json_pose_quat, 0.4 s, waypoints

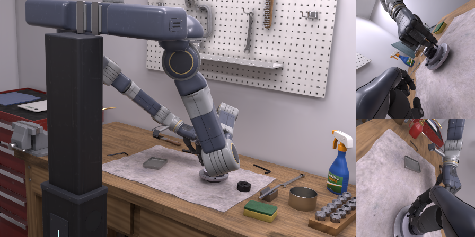R 444 -82 79, 12 -8 -99, 28 96 -4, 0, tips 15 37 125, 24 52 125, 6 53 125, -10 42 58, -22 41 52. L 571 21 56, 30 -41 -86, 9 91 -41, 8, tips 17 -31 106, 18 -64 107, 7 -44 74, -10 -40 66, -21 -39 59. Base. Camera -932 -956 677, 78 57 -26, 60 -80 4
{"right": {"position": [0.444, -0.082, 0.079], "rotation": [0.063, 0.142, 0.987, -0.030], "gripper": 0.000, "thumb": [0.015, 0.037, 0.125], "index": [0.024, 0.052, 0.125], "middle": [0.006, 0.053, 0.125], "ring": [-0.010, 0.042, 0.058], "little": [-0.022, 0.041, 0.052]}, "left": {"position": [0.571, 0.021, 0.056], "rotation": [0.160, 0.012, 0.964, -0.213], "gripper": 0.008, "thumb": [0.017, -0.031, 0.106], "index": [0.018, -0.064, 0.107], "middle": [0.007, -0.044, 0.074], "ring": [-0.010, -0.040, 0.066], "little": [-0.021, -0.039, 0.059]}, "base": [0.000, 0.000, 0.000]}

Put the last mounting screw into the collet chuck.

{"right": {"position": [0.445, -0.081, 0.076], "rotation": [0.067, 0.141, 0.987, -0.043], "thumb": [0.016, 0.044, 0.123], "index": [0.022, 0.048, 0.124], "middle": [0.006, 0.050, 0.124], "little": [-0.021, 0.041, 0.053]}, "left": {"position": [0.571, 0.020, 0.056]}}
